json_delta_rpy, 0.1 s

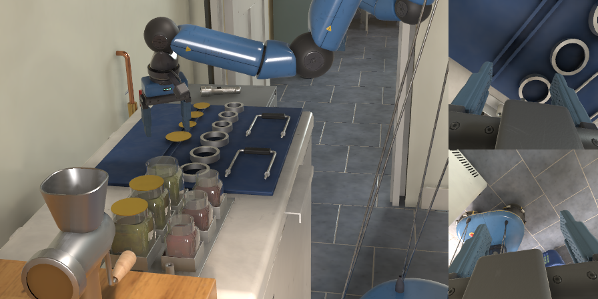R 506 -351 85, 0 0 -100, 0 -100 0, 94. L 462 476 115, 13 -10 -99, -56 -83 1, 79. Base. Camera -558 1522 677, 58 -71 -40, -79 -62 -5

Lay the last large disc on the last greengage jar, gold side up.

{"left": {"position": {"x": 15.4, "y": -22.5, "z": -4.1}, "rotation": {"roll": 0.0, "pitch": -0.1, "yaw": -2.7}}}
